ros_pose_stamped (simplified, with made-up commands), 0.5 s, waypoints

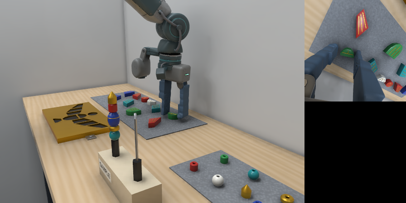R 653 -255 21, -1 8 -100, -6 99 8, 47. Base. Camera 84 -739 269, 69 67 -28, 69 -73 -2
pose: {position: {x: 0.6527, y: -0.2545, z: 0.0206}, orientation: {x: 0.032, y: -0.999, z: -0.039, w: 0.002}}
gripper: {position: 0.0472}
base: {forward: 0.0000, left: 0.0000, turn_left: 0.000}

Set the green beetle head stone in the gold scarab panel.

pose: {position: {x: 0.6530, y: -0.2545, z: 0.0183}, orientation: {x: 0.032, y: -0.999, z: -0.039, w: 0.001}}
gripper: {position: 0.0322}
base: {forward: 0.0000, left: 0.0002, turn_left: 0.000}
